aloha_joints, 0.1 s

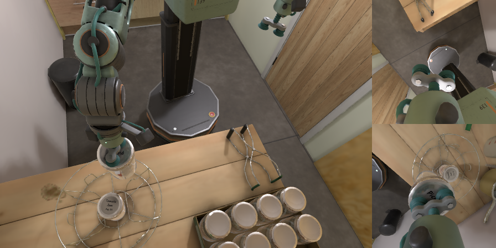R joints 137 17 -27 76 -9 -48 102, 601 -545 263, 13 -10 -99, 80 -57 16, 0. L joints 144 4 63 95 54 -52 136, 461 -17 373, -1 -10 -99, -78 -62 7, 40. Torso joints 736. Camera 844 -522 772, -42 29 -86, 44 89 8
[2.512, 0.073, 1.104, 1.653, 0.938, -0.908, 2.377, 1.00, 2.386, 0.303, -0.468, 1.331, -0.151, -0.843, 1.778, 0.00, 0.736]

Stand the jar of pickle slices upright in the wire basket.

[2.512, 0.076, 1.104, 1.656, 0.938, -0.906, 2.377, 1.00, 2.396, 0.341, -0.510, 1.337, -0.157, -0.820, 1.732, 0.00, 0.736]
